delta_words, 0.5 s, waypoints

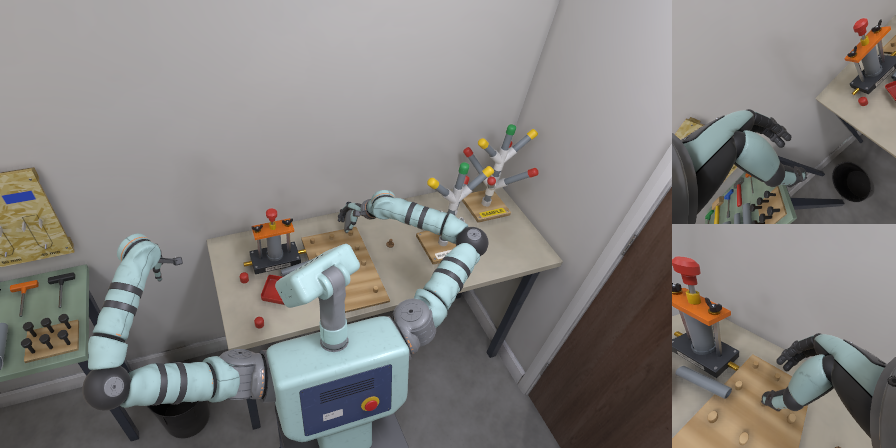R 71 1225 1181, -42 90 -16, -33 2 95, 40, tips 12 13 105, 20 65 105, 6 66 105. L -433 1055 835, 0 100 0, 31 0 -95, 40, tips 12 -13 105, 20 -66 106, 5 -65 105. Base. Camera 1417, 2 72 69, 100 -3 0

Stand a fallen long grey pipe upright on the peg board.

R left 118 down 161 near 36 ccw 2 tipleft 6 open 1t500500500i500500500m500500500 L right 0 open 1t500500500i500499500m500500500 B500500500
